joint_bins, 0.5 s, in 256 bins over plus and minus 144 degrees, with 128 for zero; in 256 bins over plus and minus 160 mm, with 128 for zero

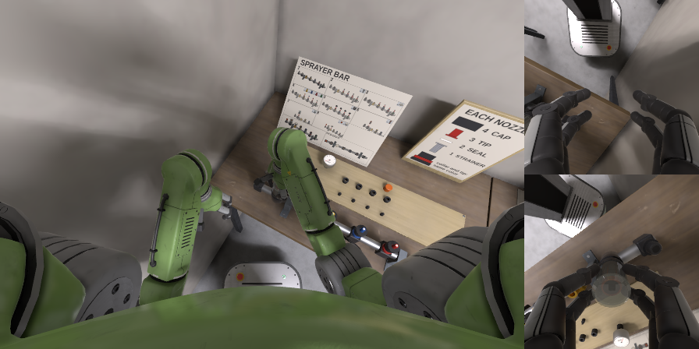R joints -24 -22 49 87 116 152 110, 393 -59 122, 0 0 -100, 87 50 0, 29, tips 19 -23 146, 18 22 146, -18 22 146, -18 -22 146. L joints -13 -52 63 107 105 165 28, 297 151 167, 0 1 -100, -1 100 1, 60, tips 18 38 147, 18 -38 147, -18 -38 147, -18 38 147. Torso joints 832. Base. Head 0 63. Camera 95 1 808, 45 0 -89, 0 -100 0

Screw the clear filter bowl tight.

128 130 123 132 125 131 160 69 129 119 130 128 140 131 128 140 131 128 118 130 128 128 128 128 128 128 128 120 128 128 128 128 128 128 128 128 128 128 128 128 128 128 128 128 128 128
